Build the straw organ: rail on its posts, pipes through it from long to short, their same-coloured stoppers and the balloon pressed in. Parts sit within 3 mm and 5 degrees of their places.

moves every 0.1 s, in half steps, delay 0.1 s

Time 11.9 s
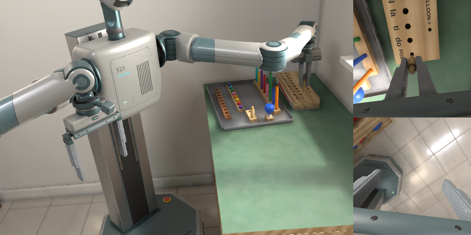C528 R433639448500600500427500432128e354595430 L632680628500600500600500498017e578615563

L499532499
L499530501
L499526501
L499524501
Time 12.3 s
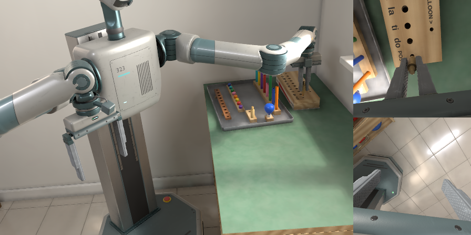C528 R433639448500600500427500432128e354595430 L632686628500600500600500498017e578618563

L499524501
L499524501
L499522499
L500514500
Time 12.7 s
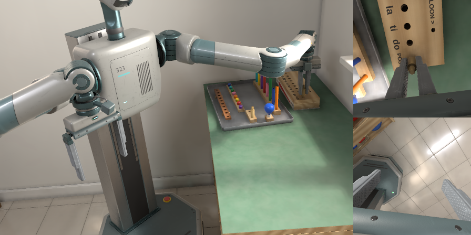C528 R433639448500600500427500432128e354595430 L632690628500600500600500498017e577620564

hold
hold
L499500501500500500519
L499494501
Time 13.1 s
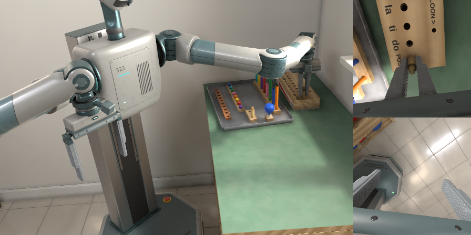C528 R433639448500600500427500432128e354595430 L632691628500600500600500498017e577621564

L499478501
L499458501
L497432500
L494412500
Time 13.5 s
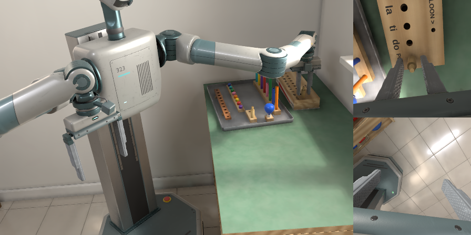C528 R433639448500600500427500432128e354595430 L632687628500600500600500498036e577617563

L476398494
L453398486500498500500
L420414475499496501500
L396436468
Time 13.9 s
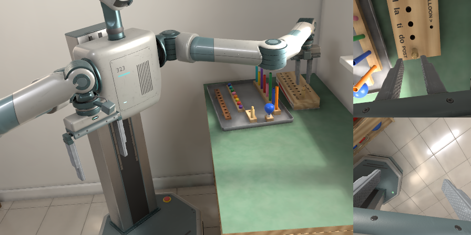C528 R433639448500600500427500432128e354595430 L628671626501600500600499499036e575608558

L377460462499496501500
L371480459
L367492458500496503500
L366500460500496503500
